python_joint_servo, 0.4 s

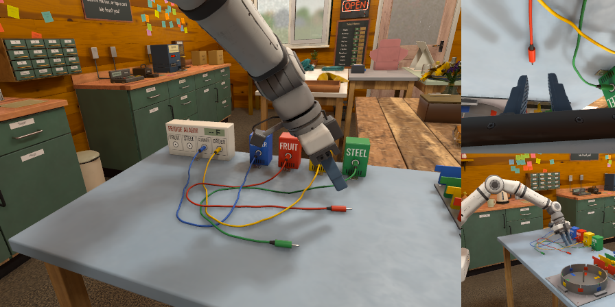R joints -4 45 76 -35 47 80, 771 -47 67, 29 -41 -87, 82 58 1, 26. Torso joints 383. Camera 290 -189 312, 72 59 -37, 62 -78 -4
arm.servo_j([-0.067, 0.790, 1.325, -0.614, 0.829, 1.401])
arm.gripper.move(0.026)
torso.move(0.383)

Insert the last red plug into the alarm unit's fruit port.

arm.servo_j([-0.069, 0.801, 1.320, -0.627, 0.865, 1.483])
